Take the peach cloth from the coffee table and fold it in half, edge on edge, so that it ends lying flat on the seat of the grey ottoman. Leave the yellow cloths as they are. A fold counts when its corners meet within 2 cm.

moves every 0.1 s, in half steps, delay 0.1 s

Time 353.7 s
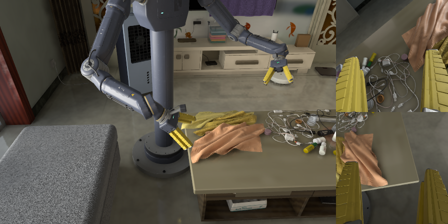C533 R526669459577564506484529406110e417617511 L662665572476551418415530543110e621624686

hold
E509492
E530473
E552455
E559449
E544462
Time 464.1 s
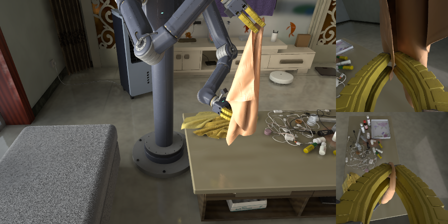C533 R588564488576564487483500401000e482586493 L592672492568512428428500431000e589632604

R496512494 L522486510505514504500
R491522488e492522506 L543470522512528508500
R492528487 L556462528514534509500
R491528484 L548462526514534509500
R487532478 L549464524514532507500
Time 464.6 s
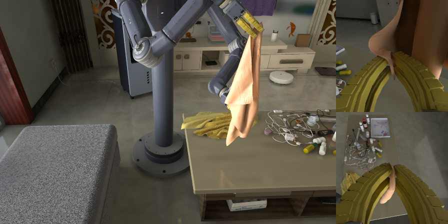C533 R587568485576564487483500401000e480590494 L600666497553521418416501446000e608625613

R486540474 L550462520517532506500
R484544469501502498500 L550462516517534506500e596398528
R483546464 L549462511517534506500
R482548462501500498500e478538515 L547462512520532505500
R482550462499500497500 L547462512520532503500
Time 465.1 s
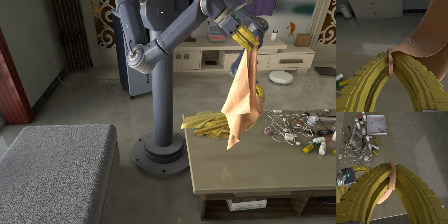C533 R583580477576563487483500401000e474598496 L613656501525536410404502474000e635601622

R482550462 L547462510518532504500
R482550462499500497500 L549462511518532504500
R482556460 L552466510520532505500
R484564460499500497500e482538521 L553470506520530503500
R487574459e486542527 L556478503519526500500
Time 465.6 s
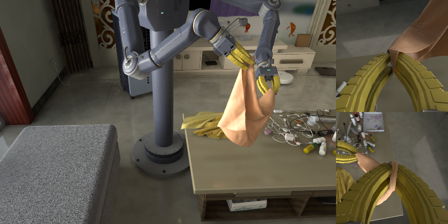C533 R578594466578562487483500401000e467607500 L626647504498552414400501502000e648574625

R489580458499502496500 L558486499516522497500
R492562468 L545492499511514498500
R497542480 L528494499509508499500
R499528485e489502500 L520498498507506498500
R500526487498500499500e459472473 L520498498505506498500
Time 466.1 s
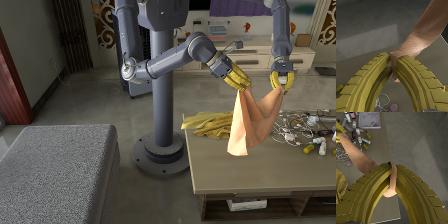C533 R576611458579560486483500401000e464615505 L637643504487561422402501517000e649556620

R500526487499500497500e428434445 L522498499504508499500
R495528485e422408434 L520496498506506500500
R496524488e442410443 L515498499504504499500
R496516492e463424459 L509498499503504499500
R496514494e473432467 L511500500503504499500
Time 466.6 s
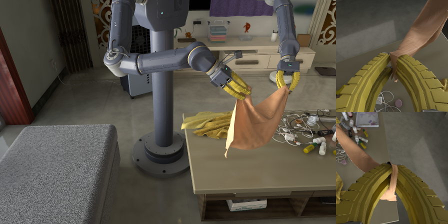C533 R576618455580559486483499402000e450599493 L642643504483564425403500523000e648553617

R498514495e482426468 L509498499503502499500
R506512500501496498500e492414468 L509498499503502499500
R503512499e499406468 L509498499503502499500
R489514488502502501500e499404472 L509500499502504501500
R491516490e510410478 L506500500502504501500
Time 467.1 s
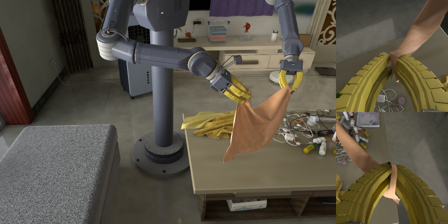C533 R576621453580558487484500401000e446578484 L645643504481566427403501526000e647551615

R501516498e522418485 L508500501503502499500
R498514493e527420489 L509500499503502499500
R499516491500502500500e539416491 L509498499503504499500
R505522498e561410496 L510498501
R504520499e577402504 L511498500502502501500
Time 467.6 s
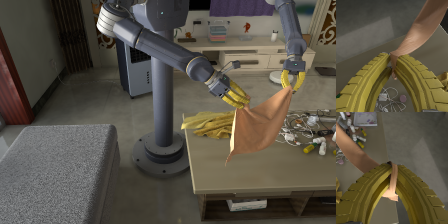C533 R576626451581557485482501402000e452555480 L647642504479567429404501529000e647550613

R487514483499498502500e573410509 L513500498504504499500
R482534468e556464509 L527498495507508498500
R487562464e538526505 L545496493510508497500
R496570464500500500500e528556504 L550496490511506498500e486510474
R498556470e520554503 L539498491510502497500e488516479
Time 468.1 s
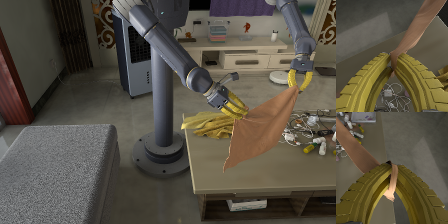C533 R574636445581558486483500401000e468542482 L655642503476572434406500534000e644550609

R500532483e510532501 L523502495
Re500512500
hold
hold
hold
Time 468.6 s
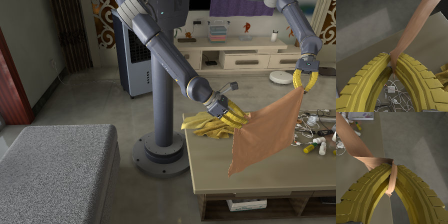C533 R574641441581557486483500402000e471549482 L659642502477574437406500534000e643552606

hold
hold
hold
hold
hold
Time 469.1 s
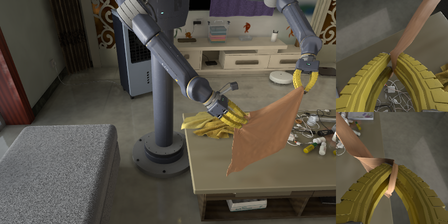C533 R574641441581557486483500402000e471549482 L659642502477574437406500534000e643552606

hold
hold
hold
hold
hold
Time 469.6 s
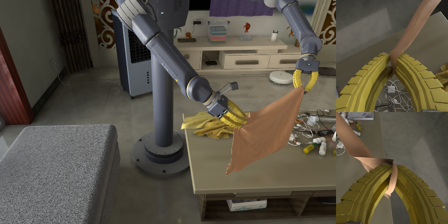C533 R574641441581557486483500402000e471549482 L659642502477574437406500534000e643552606

hold
hold
hold
hold
hold
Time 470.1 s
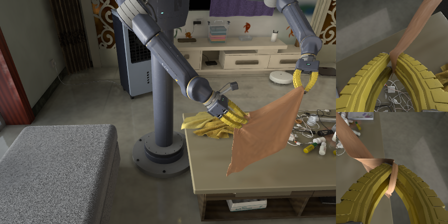C533 R574641441581557486483500402000e471549482 L659642502477574437406500534000e643552606

hold
hold
hold
hold
hold
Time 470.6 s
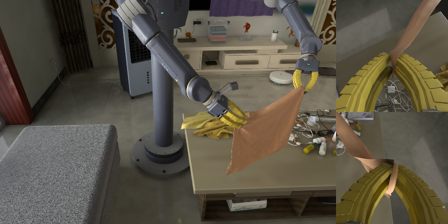C533 R574641441581557486483500402000e471549482 L659642502477574437406500534000e643552606

hold
hold
hold
hold
hold
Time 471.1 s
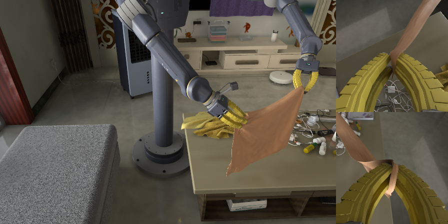C533 R574641441581557486483500402000e471549482 L659642502477574437406500534000e643552606

hold
hold
hold
hold
hold
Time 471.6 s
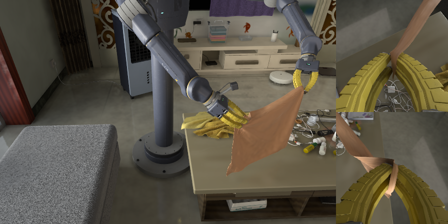C533 R574641441581557486483500402000e471549482 L659642502477574437406500534000e643552606

hold
hold
hold
hold
hold
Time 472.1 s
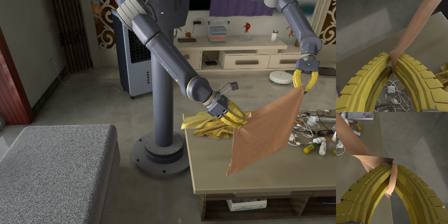C533 R574641441581557486483500402000e471549482 L659642502477574437406500534000e643552606

hold
hold
hold
hold
hold
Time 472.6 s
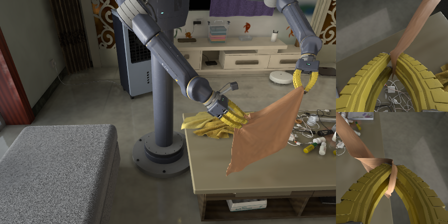C533 R574641441581557486483500402000e471549482 L659642502477574437406500534000e643552606

hold
hold
hold
hold
hold
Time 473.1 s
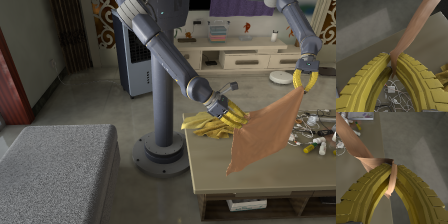C533 R574641441581557486483500402000e471549482 L659642502477574437406500534000e643552606

hold
hold
hold
hold
hold
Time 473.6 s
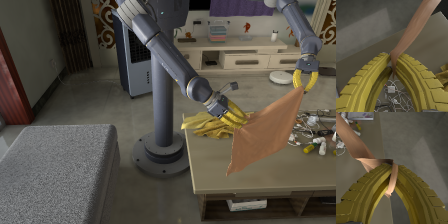C533 R574641441581557486483500402000e471549482 L659642502477574437406500534000e643552606

hold
hold
hold
hold
hold
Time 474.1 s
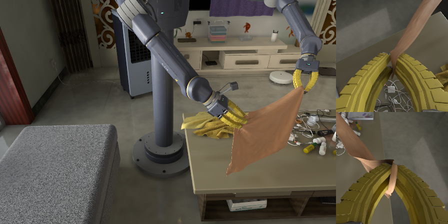C533 R574641441581557486483500402000e471549482 L659642502477574437406500534000e643552606

hold
hold
hold
hold
hold
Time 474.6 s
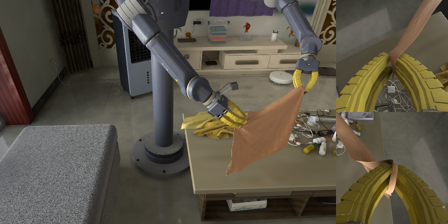C533 R574641441581557486483500402000e471549482 L659642502477574437406500534000e643552606

hold
hold
hold
hold
hold
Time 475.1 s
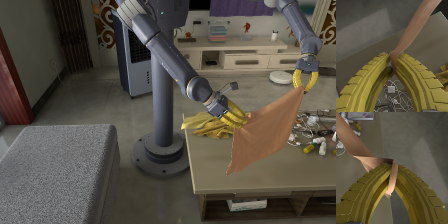C533 R574641441581557486483500402000e471549482 L659642502477574437406500534000e643552606

hold
hold
hold
hold
hold
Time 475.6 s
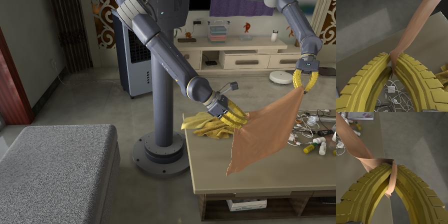C533 R574641441581557486483500402000e471549482 L659642502477574437406500534000e643552606

hold
hold
hold
hold
hold
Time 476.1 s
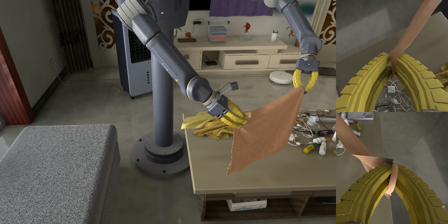C533 R574641441581557486483500402000e471549482 L659642502477574437406500534000e643552606

hold
hold
hold
hold
hold
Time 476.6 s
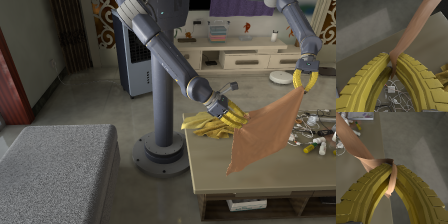C533 R574641441581557486483500402000e471549482 L659642502477574437406500534000e643552606

hold
hold
L500500500
hold
hold
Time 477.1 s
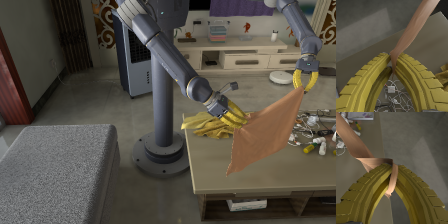C533 R574641441581557486483500402000e471549482 L659642502477574437406500534000e643552606

hold
hold
hold
hold
hold
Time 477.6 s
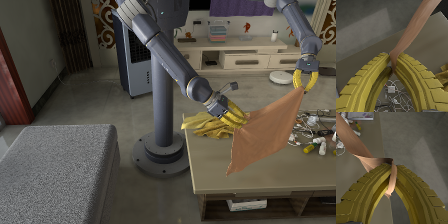C533 R574641441581557486483500402000e471549482 L659642502477574437406500534000e643552606

hold
hold
hold
hold
hold
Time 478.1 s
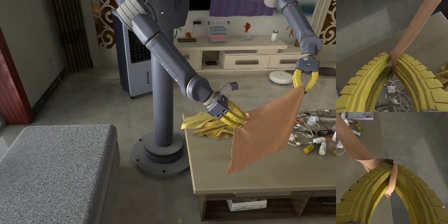C533 R574641441581557486483500402000e471549482 L659642502477574437406500534000e643552606

hold
hold
hold
hold
hold
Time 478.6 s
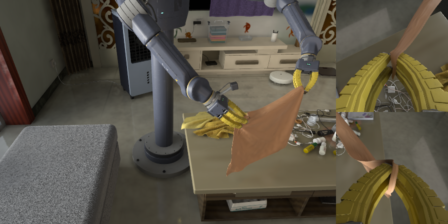C533 R574641441581557486483500402000e471549482 L659642502477574437406500534000e643552606

hold
hold
hold
hold
hold
